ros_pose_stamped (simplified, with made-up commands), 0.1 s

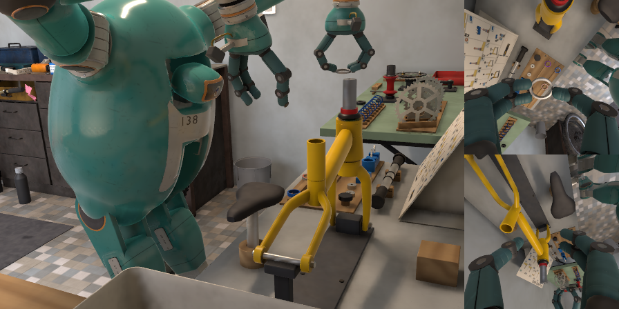R 384 -146 361, 12 33 -94, -94 34 0, 58, tips 0 -38 145, 12 37 147, -12 37 147. L 419 212 352, -5 5 -100, -85 -52 2, 28, tips 0 24 129, 12 -22 131, -12 -21 131. Base. Camera 743 -920 522, -47 83 -30, 88 47 -6
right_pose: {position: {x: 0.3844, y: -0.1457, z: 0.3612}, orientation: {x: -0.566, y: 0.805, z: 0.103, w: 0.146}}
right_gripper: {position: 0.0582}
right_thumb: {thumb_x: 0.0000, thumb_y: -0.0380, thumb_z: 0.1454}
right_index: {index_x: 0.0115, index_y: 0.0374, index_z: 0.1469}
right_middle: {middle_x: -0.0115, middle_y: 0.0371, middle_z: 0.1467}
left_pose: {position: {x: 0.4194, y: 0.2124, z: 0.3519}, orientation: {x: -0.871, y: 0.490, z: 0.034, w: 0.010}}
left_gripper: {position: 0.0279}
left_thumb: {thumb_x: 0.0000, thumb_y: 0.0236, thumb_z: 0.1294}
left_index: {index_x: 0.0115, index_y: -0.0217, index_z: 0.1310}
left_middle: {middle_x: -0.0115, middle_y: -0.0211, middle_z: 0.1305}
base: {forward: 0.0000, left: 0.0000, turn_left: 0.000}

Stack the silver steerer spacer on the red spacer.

right_pose: {position: {x: 0.3842, y: -0.1457, z: 0.3613}, orientation: {x: -0.566, y: 0.804, z: 0.103, w: 0.146}}
right_gripper: {position: 0.0576}
right_thumb: {thumb_x: 0.0000, thumb_y: -0.0374, thumb_z: 0.1454}
right_index: {index_x: 0.0115, index_y: 0.0374, index_z: 0.1470}
right_middle: {middle_x: -0.0115, middle_y: 0.0375, middle_z: 0.1468}
left_pose: {position: {x: 0.4339, y: 0.1772, z: 0.3800}, orientation: {x: -0.840, y: 0.542, z: 0.020, w: 0.008}}
left_gripper: {position: 0.0130}
left_thumb: {thumb_x: 0.0000, thumb_y: 0.0180, thumb_z: 0.1272}
left_index: {index_x: 0.0115, index_y: -0.0165, index_z: 0.1294}
left_middle: {middle_x: -0.0115, middle_y: -0.0172, middle_z: 0.1288}
base: {forward: 0.0000, left: 0.0002, turn_left: 0.000}
